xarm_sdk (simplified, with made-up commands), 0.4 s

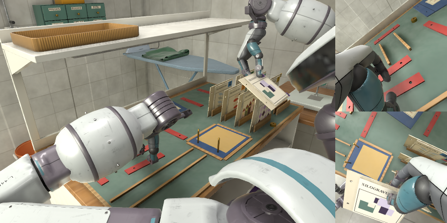R 620 -274 255, -74 -5 -67, 64 26 -72, 0, tips 25 65 148, 31 84 155, 4 85 155. L 612 201 35, 2 1 -100, -97 -25 -2, 14, tips 24 -34 133, 26 -82 135, 8 -55 93. Base. Camera -23 404 519, 82 -37 -43, -42 -91 -2
right.set_servo_cartesian([620.4, -274.1, 254.6, -132.9, -9.5, 102.3])
right.set_gripper_position(0)
right.move_thumb(25.0, 65.3, 147.9)
right.move_index(31.3, 84.3, 155.5)
right.move_middle(4.3, 85.5, 154.7)
left.set_servo_cartesian([612.2, 201.0, 34.7, -178.9, 0.6, -75.3])
left.set_gripper_position(100)
left.move_thumb(24.1, -34.1, 133.4)
left.move_index(25.8, -82.4, 135.0)
left.move_middle(8.5, -54.5, 93.0)
base.move(0.0, 0.0, 0.0)

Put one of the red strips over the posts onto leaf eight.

right.set_servo_cartesian([588.1, -189.6, 216.7, -121.0, -8.6, 100.6])
right.move_thumb(23.8, 77.2, 142.1)
right.move_index(30.5, 67.0, 150.5)
right.move_middle(4.9, 78.9, 152.0)
left.set_servo_cartesian([611.8, 200.8, 34.9, -178.9, 0.5, -75.3])
left.move_thumb(24.0, -34.0, 133.5)
left.move_index(25.8, -82.5, 135.1)
left.move_middle(8.5, -54.5, 92.7)
base.move(0.1, 0.0, 0.0)
